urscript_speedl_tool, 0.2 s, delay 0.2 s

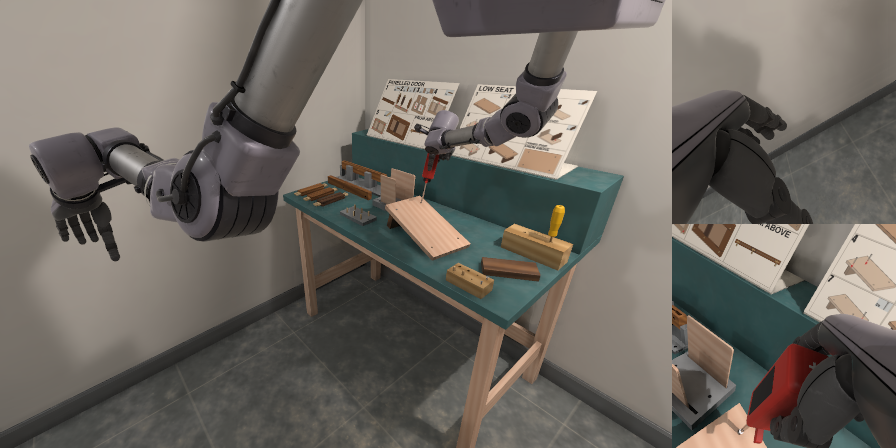R 336 411 1222, -21 94 25, 58 -8 81, 35, tips 6 20 123, 22 68 125, 5 73 125, -12 43 56, -28 40 51. L -475 334 581, 0 100 0, 70 0 -72, 96, tips 15 12 123, 26 -105 124, 5 -106 125, -16 -106 122, -40 -102 103. Base. Camera 669, -2 47 88, 100 4 0

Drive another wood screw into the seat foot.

speedl(in_tool([-0.001, -0.001, 0.002, 0.01, -0.02, 0.01]), a=5) # right
rq_move(201) # right
set_thumb([0.000, 0.000, 0.000]) # right
set_index([0.000, 0.000, 0.000]) # right
set_middle([0.000, 0.000, 0.000]) # right
set_ring([0.000, 0.000, 0.000]) # right
set_little([0.000, 0.000, 0.000]) # right
speedl(in_tool([0.000, 0.000, 0.000, 0.00, 0.00, 0.00]), a=5) # left
rq_move(0) # left
set_thumb([0.000, 0.000, 0.000]) # left
set_index([0.000, 0.000, 0.000]) # left
set_middle([0.000, 0.000, 0.000]) # left
set_ring([0.000, 0.000, 0.000]) # left
set_little([0.000, 0.000, 0.000]) # left
set_base([0.000, 0.000, 0.00])
